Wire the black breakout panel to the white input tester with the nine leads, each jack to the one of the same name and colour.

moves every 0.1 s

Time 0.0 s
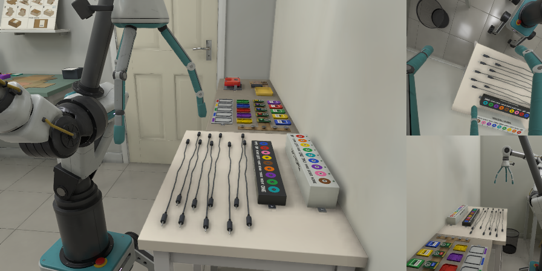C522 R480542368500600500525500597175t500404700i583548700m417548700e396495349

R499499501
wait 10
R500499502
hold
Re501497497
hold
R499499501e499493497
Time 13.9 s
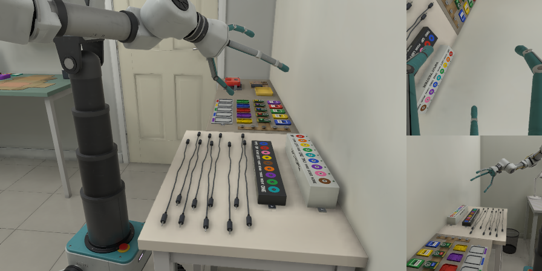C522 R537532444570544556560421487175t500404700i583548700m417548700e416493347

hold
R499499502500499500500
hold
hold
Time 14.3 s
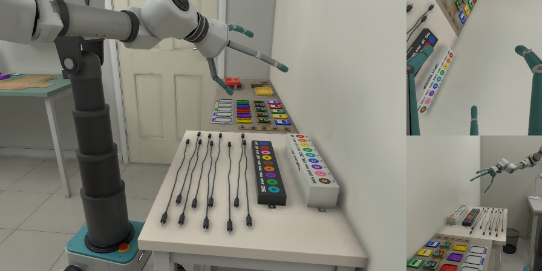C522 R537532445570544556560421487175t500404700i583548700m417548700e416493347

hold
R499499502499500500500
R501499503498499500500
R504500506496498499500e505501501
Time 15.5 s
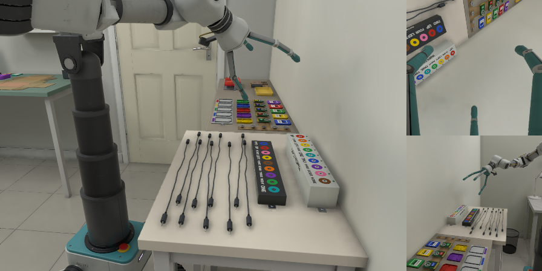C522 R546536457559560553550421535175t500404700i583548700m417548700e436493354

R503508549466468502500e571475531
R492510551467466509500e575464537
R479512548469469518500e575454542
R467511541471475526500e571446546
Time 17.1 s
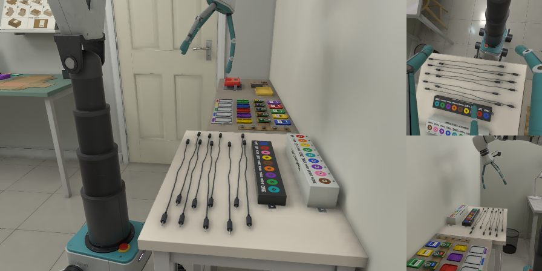C522 R500528470459589482541536584175t500404700i583548700m417548700e489439404

R493492500496500503500
hold
hold
R499499501
hold
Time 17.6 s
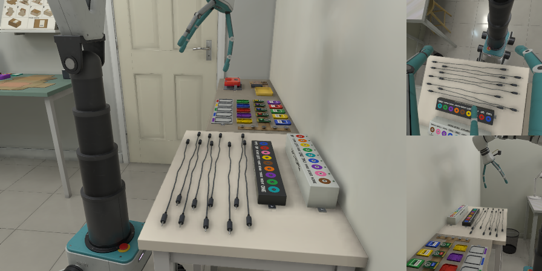C522 R499527469457588480540539583175t500404700i583548700m417548700e489437406

hold
hold
hold
R498499502
R498499503
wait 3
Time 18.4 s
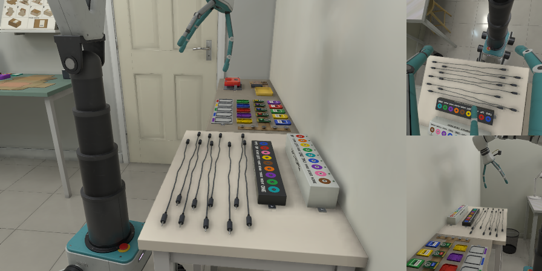C522 R498527470457588480540539583175t500404700i583548700m417548700e489437406

hold
R503504504500502500500t500503500i497498500m503498500
R506510507499505500500t500509500i492496500m508496500
R509515510499510499500t500512500i490494500m510494500
R511518512499514499500t500511500i490495500m510494500
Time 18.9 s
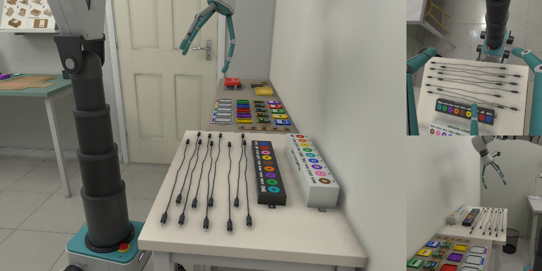C522 R500529471456588481544539581160t500413700i575543700m425543700e490439408

R511519513499518498500t500511500i491494500m510494500
R511519513499520498500t500511500i491494500m510495500
R511519513499521498500t500511500i491494500m510495500
R511519513498522498500t500511500i490495500m510494500
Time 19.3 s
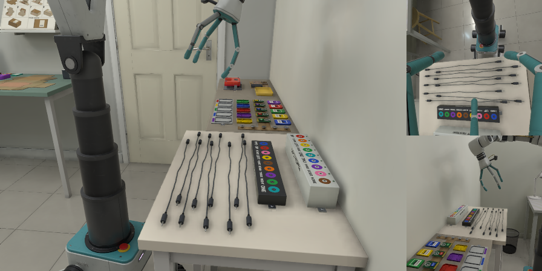C522 R504535475455588489559539570131t500428700i563536700m438536700e491443409

R511519513498522498500t500511500i490495500m509494500e502509502
R511519513498522498500t500511500i490495500m509494500e502509502
R511518513499522498500t500511500i490494500m510494500e502509501
R511519513498522498500t500511500i490494500m510494500e502509502
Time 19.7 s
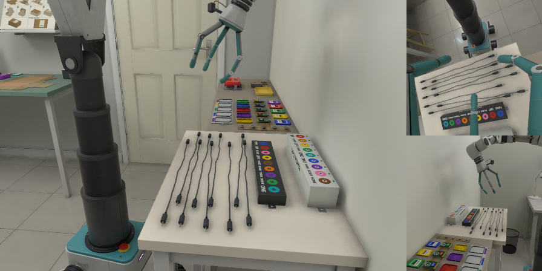C522 R507542479455589498575539554102t500443700i550529700m450528700e492446409

R511519513498522498500t500512500i490494500m510494500
R512519513498522498500t500512497i490494499m510494497
R512519513498522498500t500512487i490494489m510494488
R511519513498521498500t500512475i490494479m510494478
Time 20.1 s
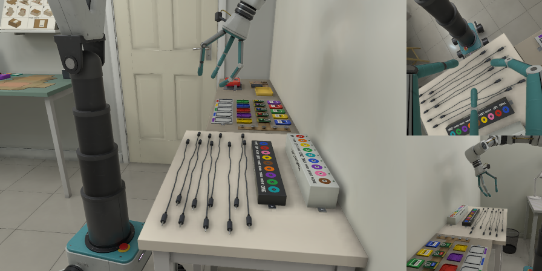C522 R511548484457590506586539534068t500460695i536521696m465520695e492449410

R511518513498521499500t500510473i490494471m509495473
R511518514498521499500t500502500i497498499m503499499
R511518514498522499500t500500497i501501497m499501497e502508504
R512519513498522499500t500501498i500500498m500500498e502506505
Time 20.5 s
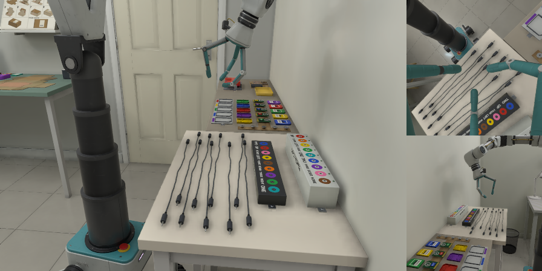C522 R515554488460590514591539513053t500467679i528516681m472516680e493452411

R512519513498522499500t500507492i493496491m507496492e502507505
R512518513498521499500t500501495i500500495m500500495
R511519513498521499500t500500499i500500499m500500499
R512518513498521499500t500503498i496498498m504498498
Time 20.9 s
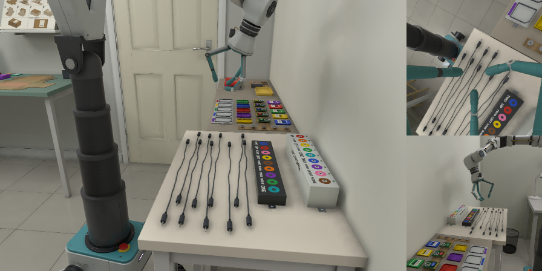C522 R519560492464591520592538490047t500470669i526515672m474515671e493454413

R511518513498522500500t500500499i500500499m500500499
R512518513498522500500t500503497i496498497m504497497
R512519513498521500500t500497499i503502497m497502497
R512519513498521500500e502507509
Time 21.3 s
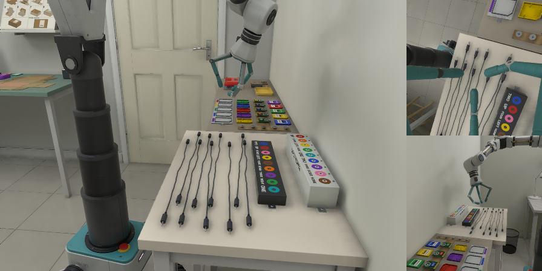C522 R523566496469591526587538469040t500473667i523513669m477513668e494456414

R512519513498521500500m497502499e503506510
R511519512497522500500
R511519512498522500500
R511519512498522500500
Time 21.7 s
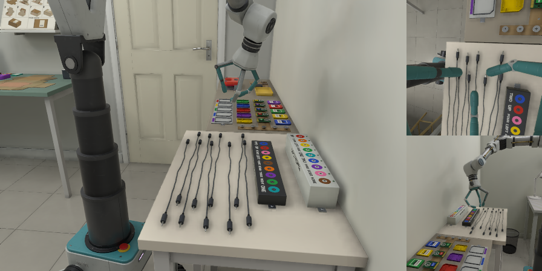C522 R528572500475592530577538449047t500470668i526515668m474515667e495458418

R511519512498521501500
R511520511498521501500
R511520511498521501500
R511521511498522501500e502505515
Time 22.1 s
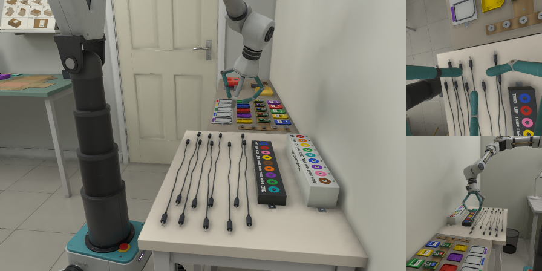C522 R532578503481592533563537432047t500470668i526515668m474515667e495461421

R510521510498522501500e502505516
R510521510498522501500
R509522509498522501500
R508523509499522501500
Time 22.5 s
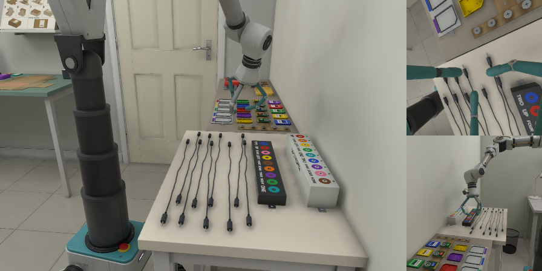C522 R536585506487593535545537418047t500470668i526515668m474515667e496462426

R508523508499522501500e500512510
R508523508499522501500e500518508
R507523507499522502500e499521505
R506524506499522502500e498522503
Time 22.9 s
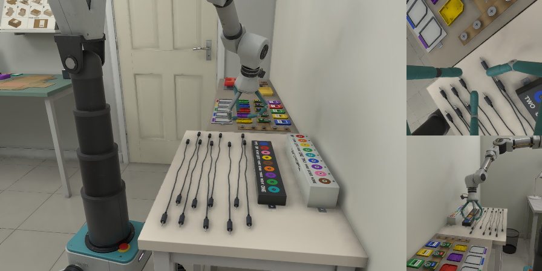C522 R539593508494593536524536410047t500470668i526515668m474515667e496466429

R506524506499522502500e498518507
R504525505499522501500e498519506
R504525504499521501500e498520507
R502526504500519501500e496523502
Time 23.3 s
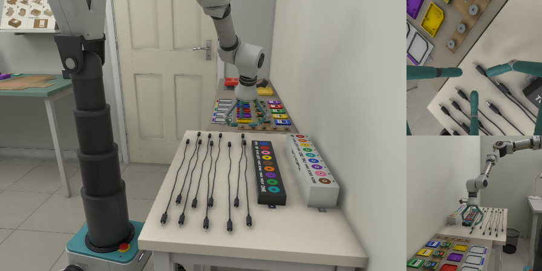C522 R541601510501593536501536407047t500470668i526515668m474515667e495472431

R501525502500515501500e495527499
R500524502500511501500e494530497
R500517501e495523498
Re496517497
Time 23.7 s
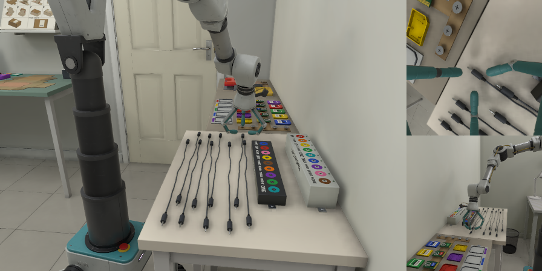C522 R542608510504594535488535407047t500470668i526515668m474515667e494480431

hold
hold
R499500501
hold
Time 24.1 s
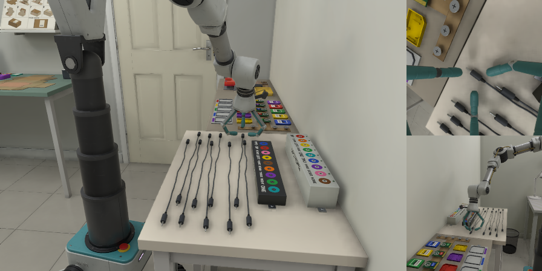C522 R542609510504593535487535407047t500470668i526515668m474515667e494482430

R499500501t500503500i497498500m502499500
R499504501500501499500t500505500i496497500m504497500
R500509501t500505500i496497500e497512501
R500512502500502499500t500505500i496497500m504498500e495518500
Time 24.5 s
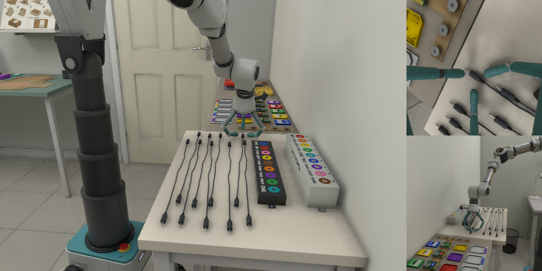C522 R542611510505593535487536407037t500476668i522512668m478512667e493483430

R500512502t500505500i495498500m504498500e494520498
R500509502t500505500i495498500m504498500e494518497
Rt500505500i495498500m504498500e495516496
R499502502t500505500i496497500m504498500
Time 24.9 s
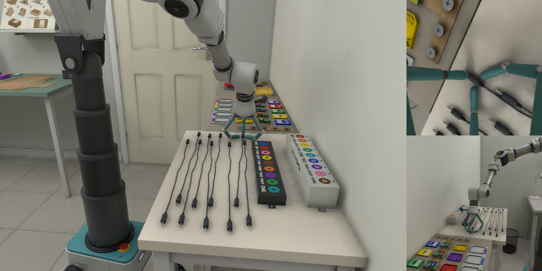C522 R542614510506593535486536408024t500482668i516509667m483510667e492488430

R499502503t500505500i496497500m504498501e496512497
Rt500500499i496498501m504498501
R499502503t500499500i496498501m504498501
Ri496498500m504498501
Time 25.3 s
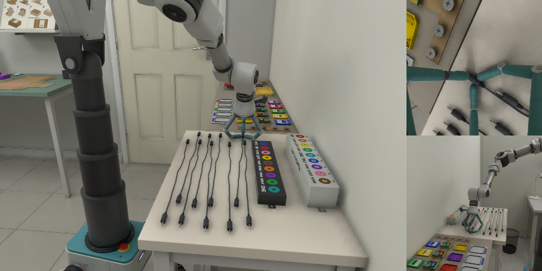C522 R542614511506593535486536408016t500483667i511506667m488506667e491490429

Ri496498500m504498500
Ri499500500m500501500
R499500502t500504498i496498498m504499498
R499498502t500508496i492496495m508497496
R498493502t500510494i489494493m511495494
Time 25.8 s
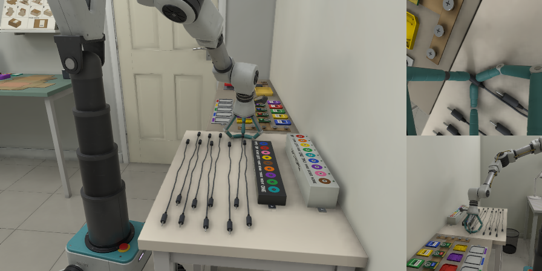C522 R542614511506593535486536408012t500485666i509505667m489506666e491490429

R499488502t500508496
R499482502
R499477501
R499474501
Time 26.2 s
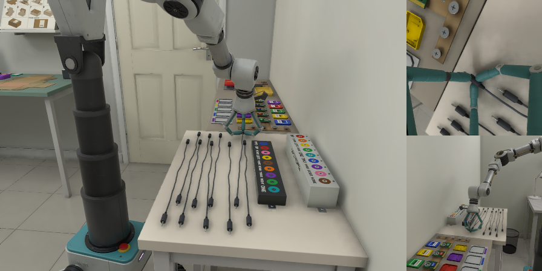C522 R542610511506593535486536408010t500487665i509504666m490505666e492487427

R499480501
hold
R499494501
hold
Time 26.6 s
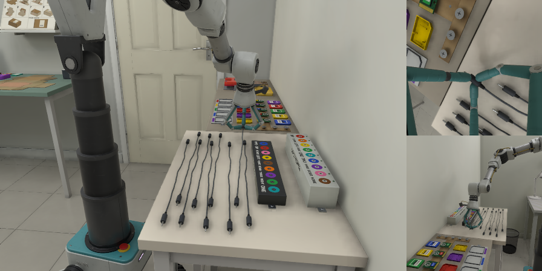C522 R542605511506593535486536408010t500487665i509504666m490505666e493484425

hold
hold
hold
R499489501498496500500
R498479501496491501500e504484505
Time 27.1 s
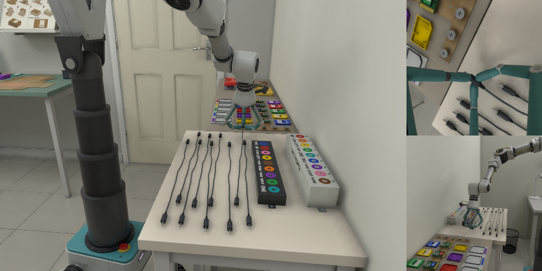C522 R542604511506594535486535407010t500487665i509504666m490505666e493484425

R497468499493485501500
R496463497491482501500
R493462494489479500500
R491462489489478499500
